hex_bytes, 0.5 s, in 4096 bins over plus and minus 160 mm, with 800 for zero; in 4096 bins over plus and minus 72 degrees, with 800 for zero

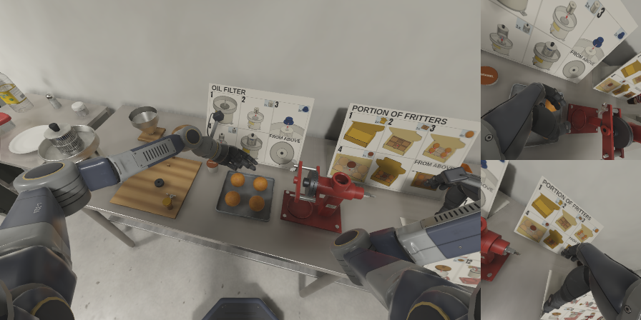R 476 454 245, 0 100 0, 42 0 91, 96, tips 15 -12 123, 21 106 124, 4 106 125, -13 107 122, -28 104 102. L 41 546 433, 84 37 -40, -9 -63 -77, 32, tips 15 -23 124, 24 -70 126, 6 -70 125, -10 -40 66, -21 -39 59. Base. Head 0 50. Camera 1525, 0 77 64, 100 0 0

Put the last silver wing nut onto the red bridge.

8037FD7FE8008008000008008008008008008008008008008008008008008008004B9842496896640954A9D800800800800800800800800800800800800800800800800800800800800
